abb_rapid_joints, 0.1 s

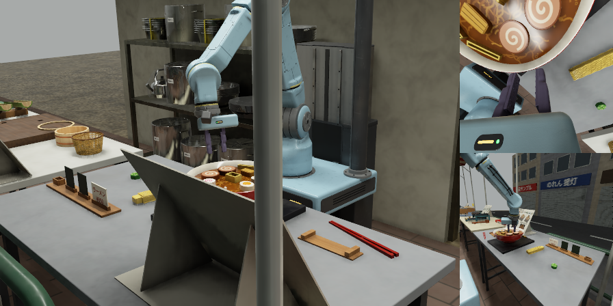R joints -16 12 -14 123 11 49 91, 455 70 144, 10 23 -97, 88 -47 -2, 28. Torso joints 450. Base. Camera 1309 1106 540, -64 -72 -29, -74 67 -3
MoveAbsJ [-16.5,12.0,-14.3,122.9,11.4,48.5,90.8], vmax, fine, tool0;
g_MoveTo 27.7;
Set_torso [449.6];
Set_base [0.0,0.0,0.0];

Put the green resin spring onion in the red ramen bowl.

MoveAbsJ [-13.1,12.3,-19.5,125.3,14.7,42.9,98.6], vmax, fine, tool0;
